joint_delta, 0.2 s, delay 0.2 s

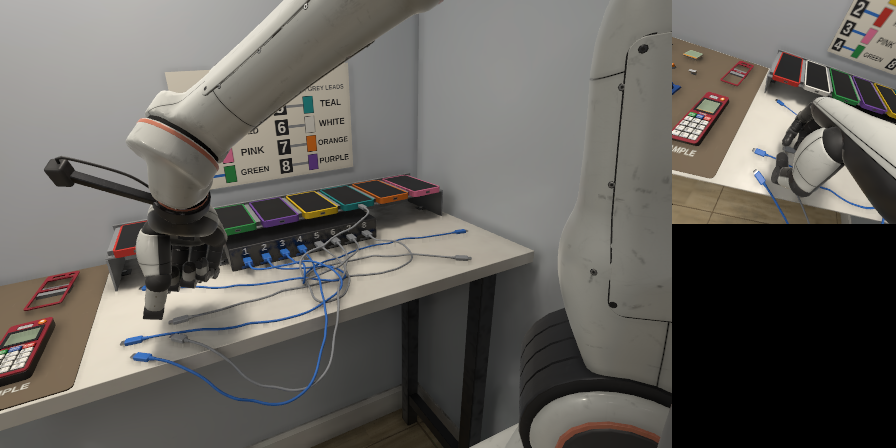R joints -42 -4 122 -37 38 66, 476 344 44, -5 31 -95, 98 -15 -10, 4, tips 25 48 155, 25 85 157, 9 62 106, -14 57 94, -30 56 84. Torso joints 310. Base. Camera -71 268 343, 87 -34 -36, -39 -92 -7

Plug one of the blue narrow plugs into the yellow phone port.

R497519505499461521501t500500500i500499500m500500500r500501499l500500500 B500500500
